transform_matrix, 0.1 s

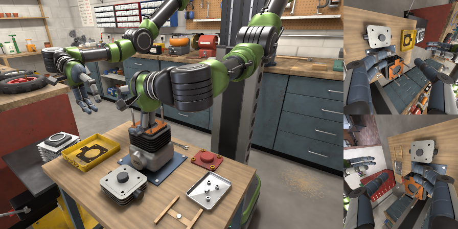R 721 -160 314, 2 67 -74, -2 -74 -67, 54, tips 0 -36 145, 12 35 147, -12 35 146. L 726 10 316, -2 -67 -74, -2 -74 67, 58, tips 0 38 145, 12 -37 147, -12 -37 146. Base. Camera 1027 395 549, -70 -56 -44, -61 79 -4
right matrix: 1.000 -0.022 0.022 0.721 -0.031 -0.742 0.669 -0.160 0.001 -0.670 -0.743 0.314; gripper: 0.054; thumb: 0.000 -0.036 0.145; index: 0.012 0.035 0.147; middle: -0.012 0.035 0.146
left matrix: 0.999 -0.023 -0.023 0.726 -0.033 -0.743 -0.668 0.010 -0.001 0.669 -0.743 0.316; gripper: 0.058; thumb: 0.000 0.038 0.145; index: 0.012 -0.037 0.147; middle: -0.012 -0.037 0.146
base: 0.000 0.000 0.000

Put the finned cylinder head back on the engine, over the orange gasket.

right matrix: 1.000 -0.022 0.022 0.720 -0.031 -0.742 0.669 -0.161 0.001 -0.670 -0.743 0.308; index: 0.012 0.036 0.147; middle: -0.012 0.036 0.146
left matrix: 0.999 -0.023 -0.023 0.726 -0.033 -0.743 -0.669 0.010 -0.002 0.669 -0.743 0.310; index: 0.012 -0.036 0.147
